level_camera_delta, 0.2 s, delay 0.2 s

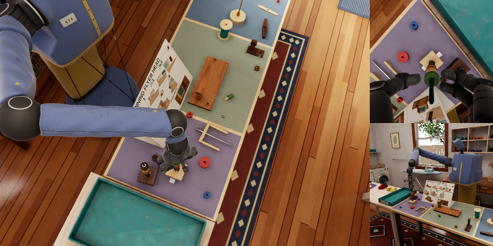R 8 1250 315, 0 100 0, -92 0 -38, 40, tips 0 -33 159, 15 29 161, -15 29 161. Base. Camera 1430, 3 93 36, 100 -3 0

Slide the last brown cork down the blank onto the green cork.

R500497500500500500509t500497499i500506500m500506500 B500500500
